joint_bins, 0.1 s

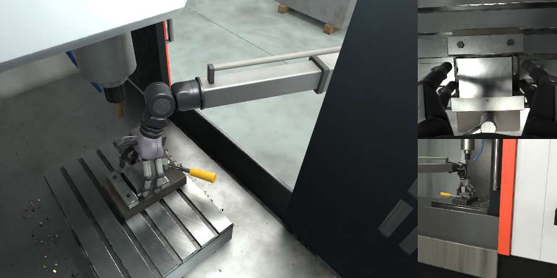R joints -55 278 300 9 -69 66, 684 956 63, 9 38 -92, 97 -23 0, 113, tips 18 -64 147, 18 65 147, -18 64 147, -18 -64 146. Torso joints 869. Camera 189 1260 765, 44 -55 -71, -78 -63 1

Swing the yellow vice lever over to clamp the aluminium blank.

129 125 125 131 134 126 222 128 130 128 128 126 128 128 126 128 128 131 129 128
